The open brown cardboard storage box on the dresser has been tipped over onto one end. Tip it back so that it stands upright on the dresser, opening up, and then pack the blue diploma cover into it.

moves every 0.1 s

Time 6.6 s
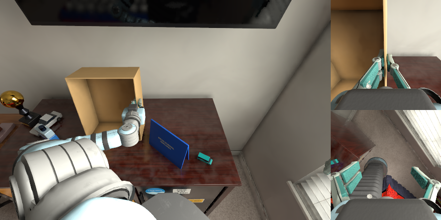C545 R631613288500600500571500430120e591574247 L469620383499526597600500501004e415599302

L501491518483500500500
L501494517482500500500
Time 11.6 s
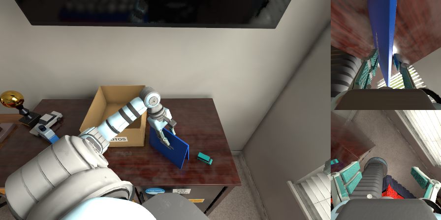C545 R631613288500600500571500430120e591574247 L503645351530595495567483573037e441607318

L500500500500500500460
L499500500500500500470
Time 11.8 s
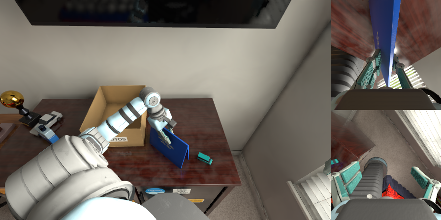C545 R631613288500600500571500430120e591574247 L503645351530595495566483573025e441607318

hold
hold
L500500500
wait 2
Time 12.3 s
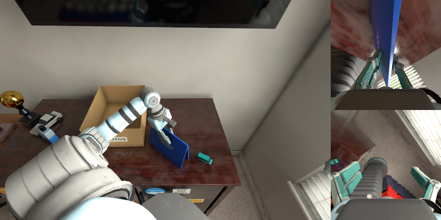C545 R631613288500600500571500430120e591574247 L503645351530595495566483573024e441607318

L500483500501497499500
L500466501501494497500
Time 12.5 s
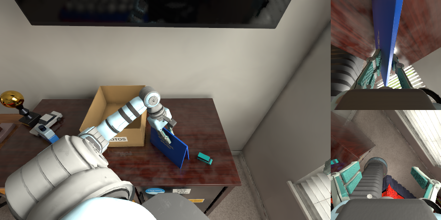C545 R631613288500600500571500430120e591574247 L503642351531595496565482574023e440606319

L501455502500492496500
L501449504500490496500
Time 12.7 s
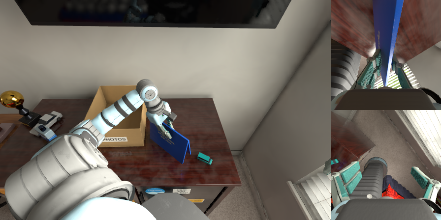C545 R631613288500600500571500430120e591574247 L503633352533594498560481578023e437600322

L501447507501487496500
L501449510502485496500
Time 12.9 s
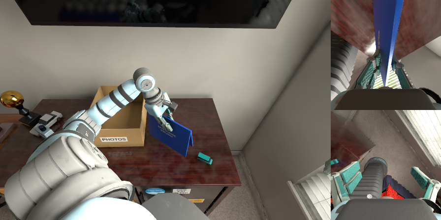C545 R631613288500600500571500430120e591574247 L504621353536593502551479583023e435594327

L500455514503483496500
L497460517504482497500
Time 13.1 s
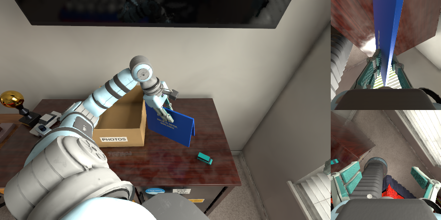C545 R631613288500600500571500430120e591574247 L503611356537592509539476589023e435588330

L495470519504482498500
L493476520503481499500
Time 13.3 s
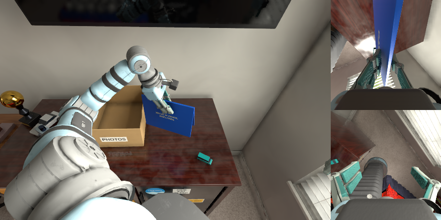C545 R631613288500600500571500430120e591574247 L502605360537592516527473592023e435585332

L490482521503481500500
L487486522504481501500
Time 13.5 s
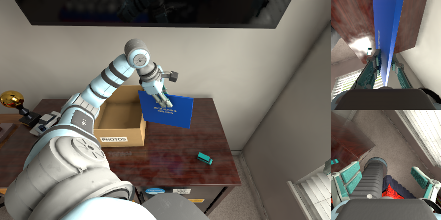C545 R631613288500600500571500430120e591574247 L501601363535591520517472595023e436584333

L484490523504481502500
L481493523503481502500
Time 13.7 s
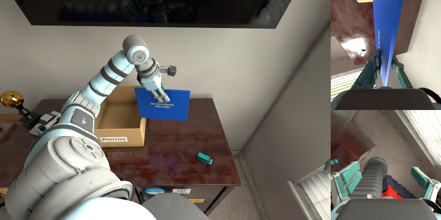C545 R631613288500600500571500430120e591574247 L497599370529591529501470595023e437583333

L477495523503481503500
L474497523503481503500
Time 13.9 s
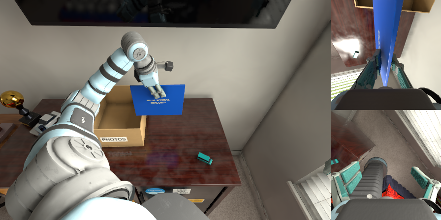C545 R631613288500600500571500430120e591574247 L492598375523591534488468594023e436582334

L472498522503481504500
L469498522502481504500
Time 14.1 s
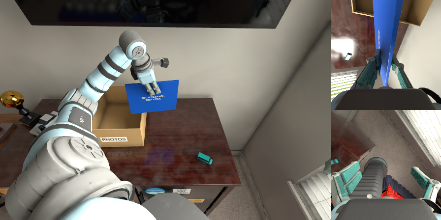C545 R631613288500600500571500430120e591574247 L486598380516591538476466591023e435581334

L466498522501481504500
L464499522501481504500
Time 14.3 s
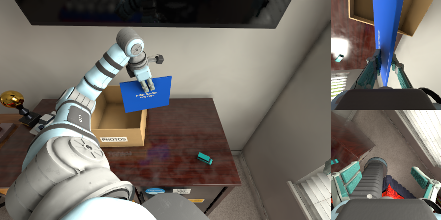C545 R631613288500600500571500430120e591574247 L479598385508591539464466587023e434579334

L460498522501481504500
L458498521501482505500
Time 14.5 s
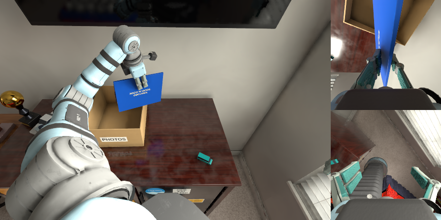C545 R631613288500600500571500430120e591574247 L471598390501592540453465581023e432577333

L455497520500481505500
L454496519500481504500
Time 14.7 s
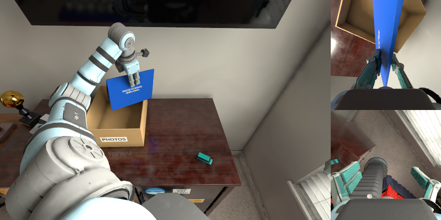C545 R631613288500600500571500430120e591574247 L462597394493592539444464574023e431575334

L461496515501484503500
L472496510501489503500
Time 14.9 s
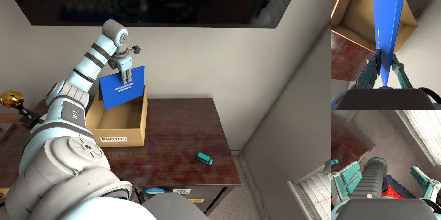C545 R631613288500600500571500430120e591574247 L453597398487592537435464567023e431573334

L484497505
L494498501500498502500
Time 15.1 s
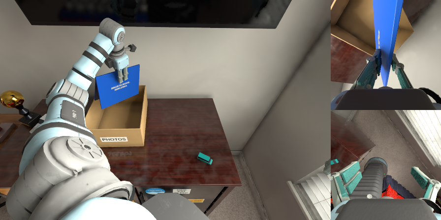C545 R631613288500600500571500430120e591574247 L449597399484592536433463564023e431573334

hold
hold
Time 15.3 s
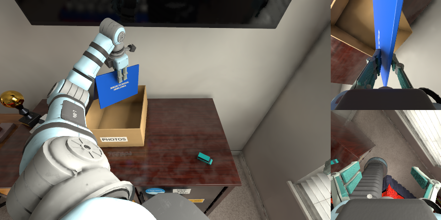C545 R631613288500600500571500430120e591574247 L449596400483592536433462564023e431573334

L501499499
hold
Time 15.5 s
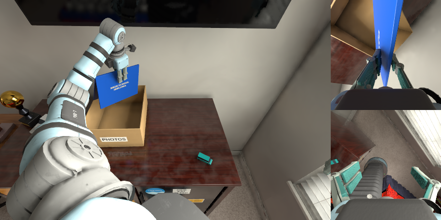C545 R631613288500600500571500430120e591574247 L449596400482592536433462564023e431573334

L497510500500500497500
L491531502498499492500
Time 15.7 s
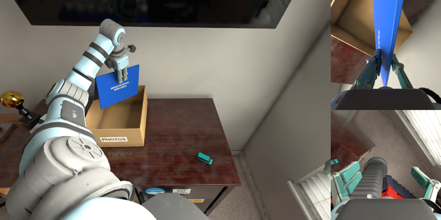C545 R631613288500600500571500430120e590574247 L448598400484592536432463564023e429573333

L486545502495498488500
L485548501495498488500
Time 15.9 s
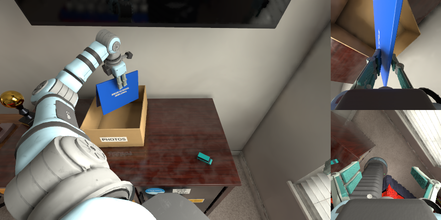C545 R631613288500600500571500430120e590574247 L446606401489593534430469564023e423570330

L486548501496498489500
L488549501497498489500
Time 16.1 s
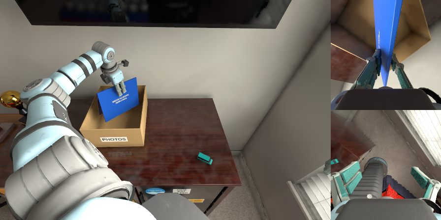C545 R631613288500600500571500430120e591574247 L443620401500596529426481564023e421569328

L490546501497498492500
L492545501498498494500
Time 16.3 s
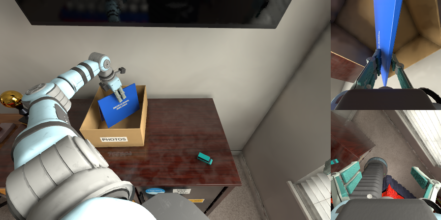C545 R631613288500600500571500430120e591574247 L441628401506596528424486564023e422573328

L495538500499499497500
L497527500500499499500
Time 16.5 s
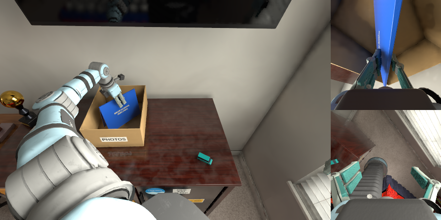C545 R631613288500600500571500430120e591574247 L439639402510596526423491563023e424579327

L500515499
hold
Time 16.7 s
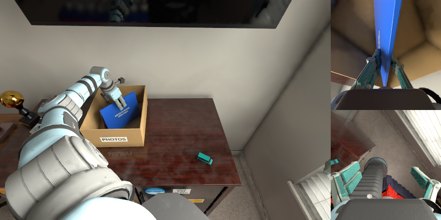C545 R631613288500600500571500430120e591574247 L439643402510596526422491563023e425581327

hold
L500500500
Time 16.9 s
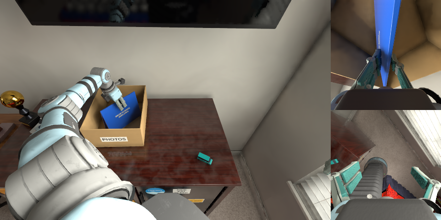C545 R631613288500600500571500430120e591574247 L439643402510596526422491562023e425581328

hold
hold
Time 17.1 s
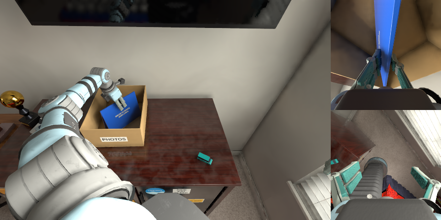C545 R631613288500600500571500430120e591574247 L439643402510596526422491562023e425581327

L500501500500500501533
hold
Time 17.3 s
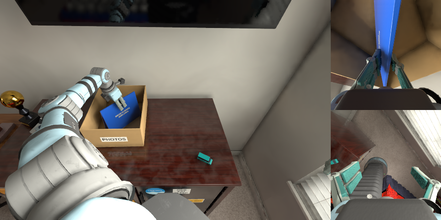C545 R631613288500600500571500430120e591574247 L439643402510596526422491563023e425582327

hold
hold
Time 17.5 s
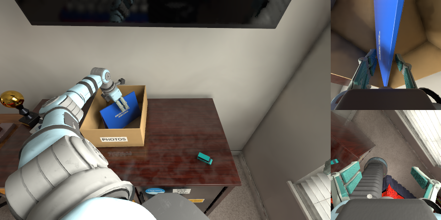C545 R631613288500600500571500430120e591574247 L439644402510596526422491562056e425582327

hold
hold
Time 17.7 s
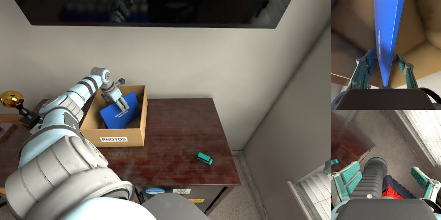C545 R631613288500600500571500430120e591574247 L439644402510596526422491562056e425582327

L500490499
L500474499
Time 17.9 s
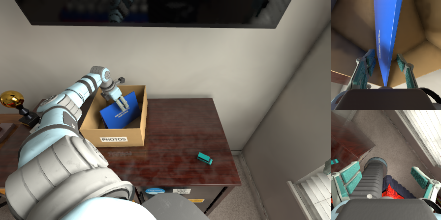C545 R631613288500600500571500430120e591574247 L439642402510596526422491562056e425581327

L501462499499500500509
L503458499
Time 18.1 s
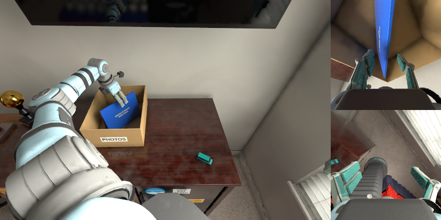C545 R631613288500600500571500430120e591574247 L440632402509596526422490562064e422575328

L511464498500500500540
L523475497500500500535
